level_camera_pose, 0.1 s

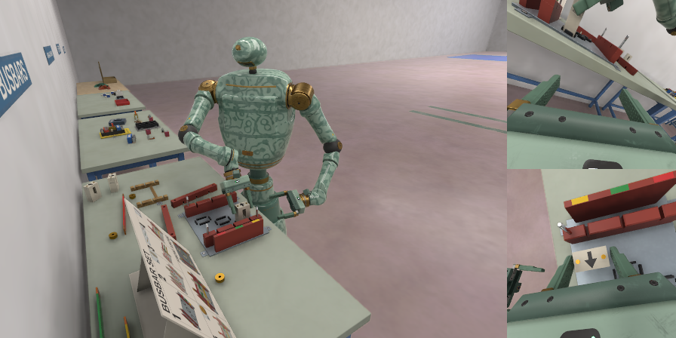R -58 611 925, 26 86 -44, -86 0 -51, 66. L 86 706 1076, -97 7 -25, -26 -33 91, 110. Base. Camera 1532, -1 43 90, 100 2 0
R486653481526586456414500449066 L521677519403507475474467591110 B500500500

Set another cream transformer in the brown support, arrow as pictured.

R485649481526585455414500449066
